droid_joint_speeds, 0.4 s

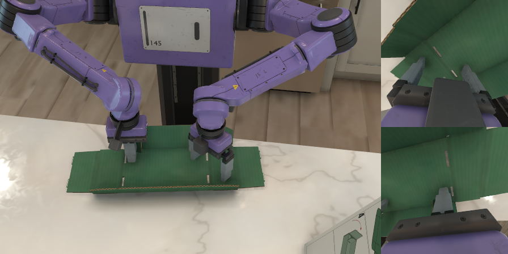R joints 118 26 61 102 88 84 33, 475 -72 21, 0 0 -100, 13 -99 0, 0. L joints 116 38 62 106 -47 -88 49, 480 133 15, 0 0 -100, -61 -80 0, 94. Torso joints 712. Base. Camera 1260 197 928, -70 -10 -71, -12 99 -2

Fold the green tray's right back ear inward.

[-0.03, 0.20, -0.18, -0.46, 0.02, 0.10, -0.71, 1.00, 0.00, 0.01, 0.00, 0.00, 0.00, 0.00, 0.00, 0.00, 0.000, 0.000, 0.000, 0.000]
